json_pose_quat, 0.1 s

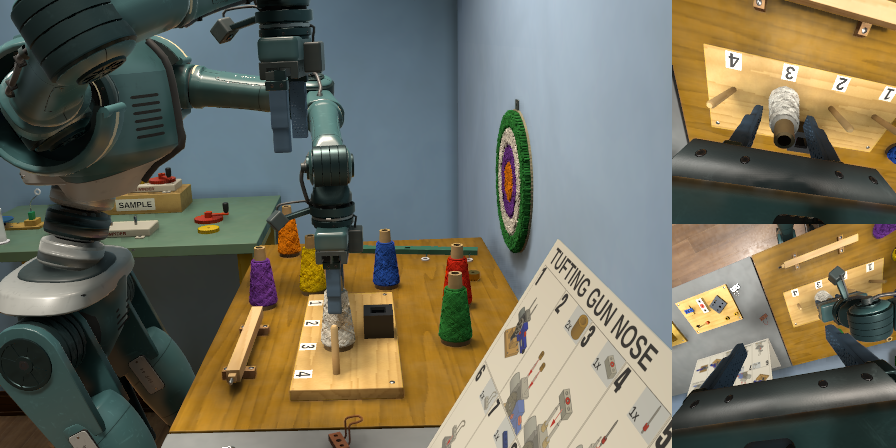R 367 -236 376, 0 0 -100, 8 100 0, 110. L 403 -89 100, 0 0 -100, 2 100 0, 58. Base. Camera 469 -1127 494, -6 97 -26, 100 5 -5
{"right": {"position": [0.367, -0.236, 0.376], "rotation": [0.000, 0.039, 0.999, 0.002], "gripper": 0.110}, "left": {"position": [0.403, -0.089, 0.100], "rotation": [0.002, -0.009, -1.000, -0.001], "gripper": 0.058}, "base": [0.000, 0.000, 0.000]}

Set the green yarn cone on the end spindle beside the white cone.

{"left": {"position": [0.403, -0.089, 0.103]}}
